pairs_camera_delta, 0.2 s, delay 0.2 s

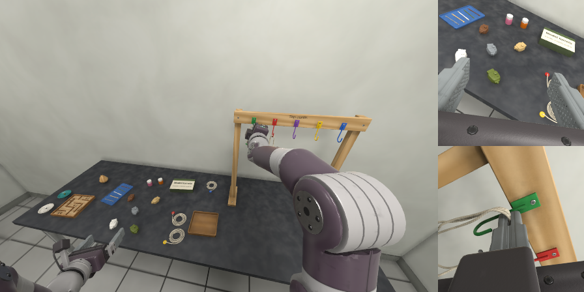R 165 -83 650, 16 -50 85, 24 -82 -52, 2. L -408 328 526, -17 -12 98, 98 -16 15, 94. Base. Head -10 31. Camera 803, 0 -86 -52

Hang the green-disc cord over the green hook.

R: position x=+15 y=+15 z=+10 rotation rx=+2.4 ry=-6.2 rz=+11.7 grip=-2 | L: position x=+0 y=+0 z=+0 | base forward=+0 left=+0 turn_left=+0.0
